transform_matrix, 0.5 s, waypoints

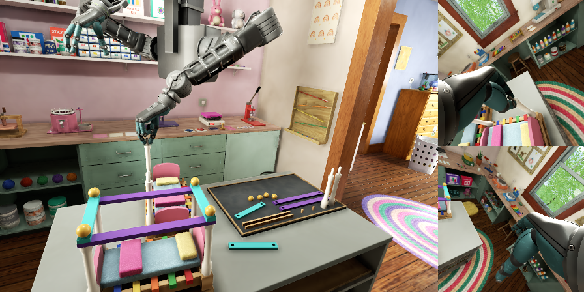R 544 49 517, 0 0 -100, 100 0 0, 96, tips 15 -12 123, 21 106 124, 4 106 125, -13 107 122. L 505 287 237, 3 0 -100, -91 41 -3, 0, tips 14 -39 124, 16 -58 125, 7 -44 65, -10 -42 58. Base. Camera 1006 909 507, -79 -51 -34, -56 82 6
right matrix: -0.001 1.000 0.000 0.544 1.000 0.001 0.000 0.049 0.000 0.000 -1.000 0.517; gripper: 0.096; thumb: 0.015 -0.012 0.123; index: 0.021 0.106 0.124; middle: 0.004 0.106 0.125; ring: -0.013 0.107 0.122
left matrix: -0.406 -0.913 0.032 0.505 -0.914 0.406 -0.003 0.287 -0.010 -0.031 -0.999 0.237; gripper: 0.000; thumb: 0.014 -0.039 0.124; index: 0.016 -0.058 0.125; middle: 0.007 -0.044 0.065; ring: -0.010 -0.042 0.058
base: 0.000 0.000 0.000

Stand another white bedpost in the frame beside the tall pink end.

left matrix: -0.405 -0.914 0.032 0.504 -0.914 0.405 -0.004 0.287 -0.010 -0.031 -0.999 0.227; gripper: 0.001; thumb: 0.014 -0.043 0.123; index: 0.016 -0.055 0.124
base: 0.000 0.000 -0.001
